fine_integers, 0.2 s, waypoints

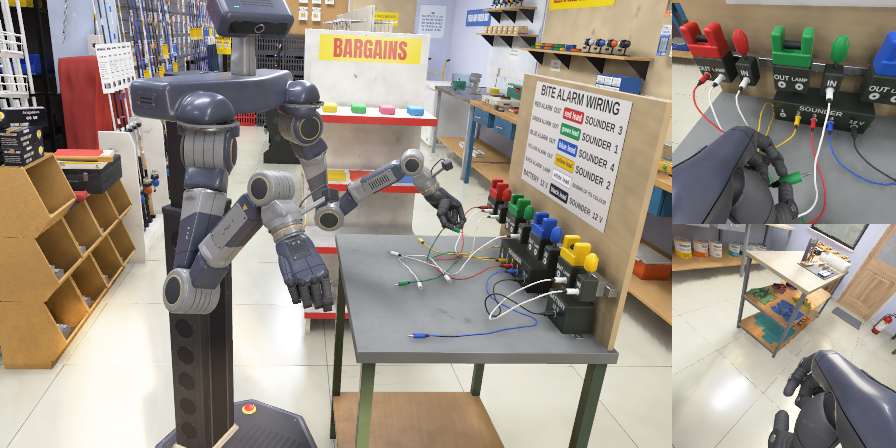R 423 -344 183, 19 18 -97, 70 -71 0, 8, tips 17 30 106, 18 63 108, 7 44 74, -10 40 66, -21 39 60. L 514 366 123, 35 -39 -85, -50 -85 18, 1, tips 18 -35 106, 20 -57 108, 6 -45 63, -10 -43 56, -22 -42 51. Base. Camera 792 -1163 661, -37 87 -33, 91 41 5
42271,-34388,18348,-27929,-11486,-3703,826,1691,3024,10591,1764,6350,10787,659,4350,7364,-979,4028,6572,-2150,3871,5984,51376,36604,12276,26783,-6584,6496,103,1788,-3488,10613,1953,-5677,10802,618,-4506,6274,-1007,-4293,5603,-2183,-4188,5099,0,0,0

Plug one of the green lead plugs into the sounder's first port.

42238,-34483,18322,-27929,-11489,-3699,943,1684,3054,10579,1717,6417,10771,657,4333,7339,-983,4018,6570,-2082,3883,5914,52567,38382,13123,27382,-4415,6734,30,1885,-4392,10156,2057,-4829,10331,618,-4508,6266,-997,-4284,5644,-2145,-4188,5094,0,4,-12
